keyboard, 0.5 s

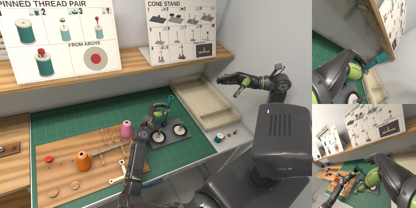R 395 499 657, -83 42 -38, -42 0 91, 96, tips 15 -12 123, 21 106 124, 4 106 125, -13 107 122, -28 104 102. L 159 710 691, 90 -1 43, 43 5 -90, 6, tips 15 -36 124, 24 -58 125, 7 -58 125, -10 -43 56, -22 -42 51. Base. Camera 1681, 10 70 71, 99 -14 0

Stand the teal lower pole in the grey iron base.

L> a1 f1 k2 x6
